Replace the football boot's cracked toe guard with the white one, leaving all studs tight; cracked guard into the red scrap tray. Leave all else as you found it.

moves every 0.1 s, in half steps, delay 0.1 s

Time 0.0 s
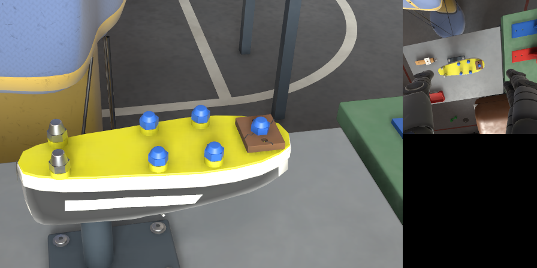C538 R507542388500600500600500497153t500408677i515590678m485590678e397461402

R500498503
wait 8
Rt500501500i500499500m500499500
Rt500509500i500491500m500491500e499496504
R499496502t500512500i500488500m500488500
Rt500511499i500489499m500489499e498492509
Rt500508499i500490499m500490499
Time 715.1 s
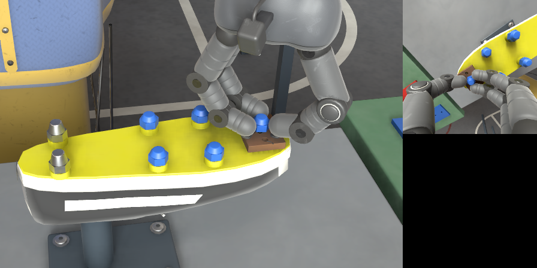C538 R520597381500600500410500543010t500481658i515514660m485512660e416464396

Ri500507500m500510500
Rt500499500m500508499
Rm500505499
Rm500501500
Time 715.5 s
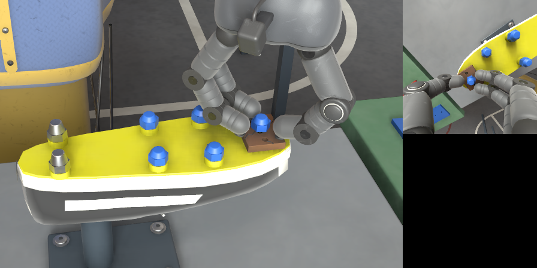C538 R521597381500600500410500543020t500478658i515520660m485520660e416464396

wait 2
R500498500500502500500
R500498500500504500500t500504500i500496500m500496500
R500498500500504500500t500505500i500495500m500495500
Rm500495500
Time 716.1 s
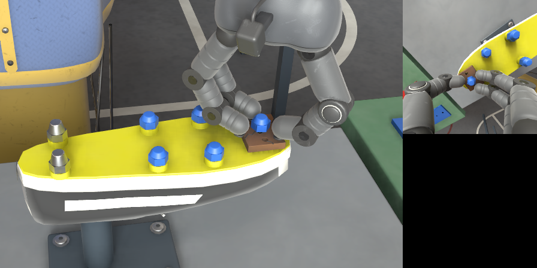C538 R521597380500600500411500545015t500481658i515518660m485518660e416464396

Rt500503500i500495500m500495500
Rt500503500i500495500m500495500
Rt500503500i500495500m500495500
Rt500499500i500495500m500494500
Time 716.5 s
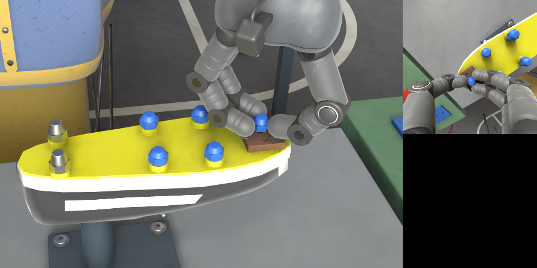C538 R521597380500600500411500545007t500484659i515513660m485514661e416464396

Ri500495500m500494499
Rt500500499i500500499m500499499
R500498503500498500500t500503499i500500499m500498498
R502498501t500505498i500499499m500497498
R502498501500498500500t500504498i500498499m500497498
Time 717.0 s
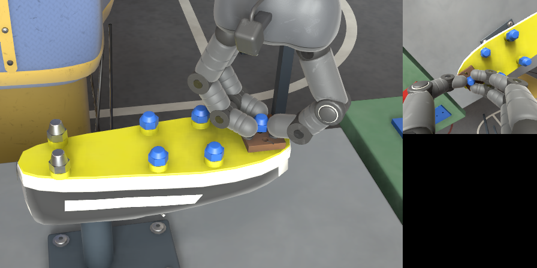C538 R520597381500600500411500545006t500484658i515511660m485512661e416464396

R500498503500498500500t500500499i500499500m500499500
Rt500497500i500501500m500501500
Rt500496500i500502500m500502500
Rt500495500i500504500m500504500
